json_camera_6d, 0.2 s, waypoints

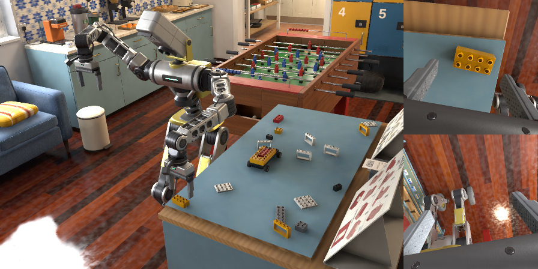R -517 -227 1850, 5 89 45, -83 -21 51, 110. L -78 208 1486, 5 89 45, -76 -26 60, 87. Base. Camera 1743, -5 -89 -45
{"right": {"position": [-0.517, -0.227, 1.850], "rotation": [-0.549, 0.401, -0.733, -0.834, -0.207, 0.511], "gripper": 0.110}, "left": {"position": [-0.078, 0.208, 1.486], "rotation": [-0.651, 0.370, -0.663, -0.757, -0.256, 0.601], "gripper": 0.087}, "base": [0.000, 0.000, 0.000]}

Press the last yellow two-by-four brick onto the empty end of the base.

{"right": {"position": [-0.517, -0.227, 1.850], "rotation": [-0.549, 0.401, -0.733, -0.834, -0.207, 0.511], "gripper": 0.110}, "left": {"position": [-0.079, 0.218, 1.491], "rotation": [-0.651, 0.370, -0.663, -0.757, -0.256, 0.601], "gripper": 0.087}, "base": [0.000, 0.000, 0.000]}
